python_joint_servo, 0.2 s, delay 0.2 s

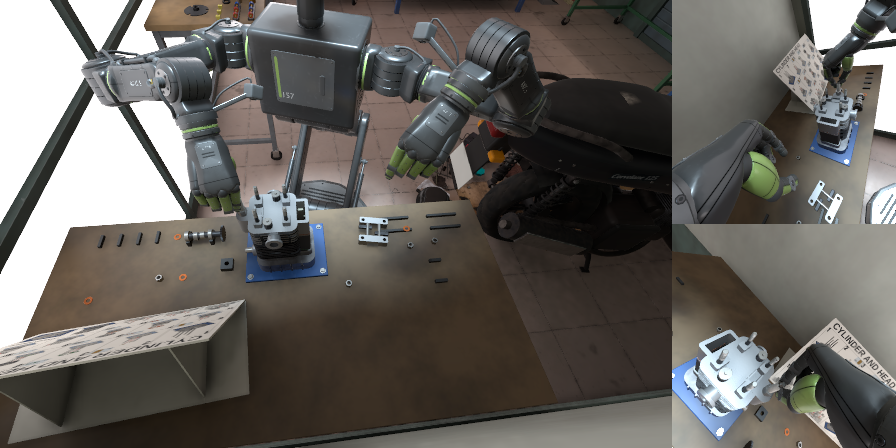R joints 98 25 -72 95 77 -80 35, 512 -12 1012, 1 -1 -100, 82 58 0, 0, tips 13 42 124, 17 52 125, 6 45 70, -10 42 62, -21 40 56. L joints 96 71 -52 109 105 -91 29, 404 272 1090, -8 -24 -97, -94 34 -1, 17, tips 15 -24 125, 15 -69 125, 6 -43 75, -10 -40 66, -21 -39 60. Torso joints 297. Base. Camera 822 247 1498, -54 -10 -83, -24 97 3
right.servo_j([1.714, 0.444, -1.259, 1.666, 1.349, -1.404, 0.618])
right.gripper.move(0.000)
right.move_thumb(0.013, 0.042, 0.124)
right.move_index(0.017, 0.052, 0.125)
right.move_middle(0.006, 0.045, 0.070)
right.move_ring(-0.010, 0.042, 0.062)
right.move_little(-0.021, 0.040, 0.056)
left.servo_j([1.679, 1.234, -0.905, 1.900, 1.829, -1.580, 0.511])
left.gripper.move(0.017)
left.move_thumb(0.015, -0.024, 0.125)
left.move_index(0.015, -0.069, 0.125)
left.move_middle(0.006, -0.043, 0.075)
left.move_ring(-0.010, -0.040, 0.066)
left.move_little(-0.021, -0.039, 0.060)
torso.move(0.297)
base.move(0.000, 0.000, 0.000)

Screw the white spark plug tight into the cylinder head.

right.servo_j([1.714, 0.439, -1.258, 1.668, 1.353, -1.403, 0.621])
right.gripper.move(0.007)
right.move_thumb(0.015, 0.031, 0.125)
right.move_index(0.017, 0.061, 0.126)
right.move_middle(0.007, 0.045, 0.069)
right.move_little(-0.021, 0.040, 0.055)
left.servo_j([1.679, 1.233, -0.905, 1.898, 1.828, -1.580, 0.511])
left.move_thumb(0.014, -0.025, 0.124)
left.move_little(-0.022, -0.039, 0.059)
